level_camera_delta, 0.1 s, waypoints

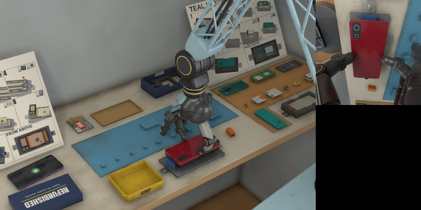R 117 968 1227, 3 100 -4, -58 4 81, 58, tips 0 -42 165, 30 103 173, 0 39 165, -30 105 172. Camera 1872, 1 56 83, 100 -1 0

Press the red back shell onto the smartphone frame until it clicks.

R501502500500500500486t500504499i500500500m500491497r500506496
